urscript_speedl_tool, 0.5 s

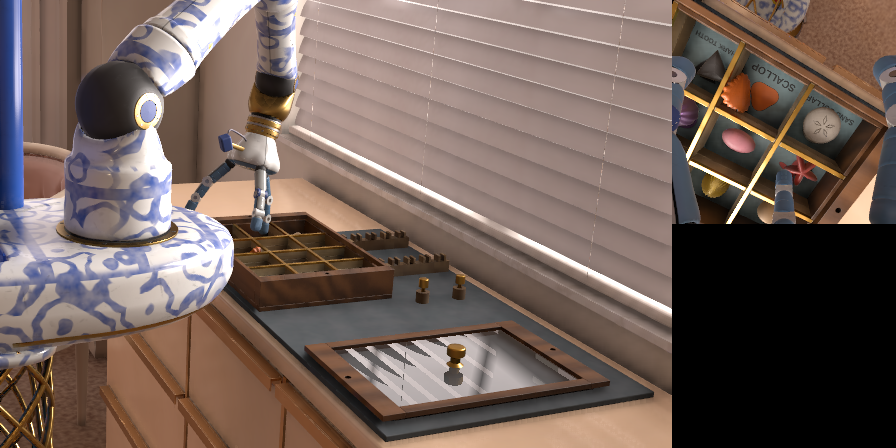R -134 523 1823, -21 93 -30, -45 18 87, 142, tips 0 -82 146, 71 41 147, -71 41 147. Base. Camera 614, 2 27 96, 100 -7 0

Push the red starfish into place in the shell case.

speedl(in_tool([0.008, -0.004, -0.031, 0.00, 0.00, 0.00]), a=5)
rq_move(0)
set_thumb([0.000, 0.000, 0.000])
set_index([0.000, 0.000, 0.000])
set_middle([0.000, 0.000, 0.000])
set_base([0.000, 0.000, 0.000])
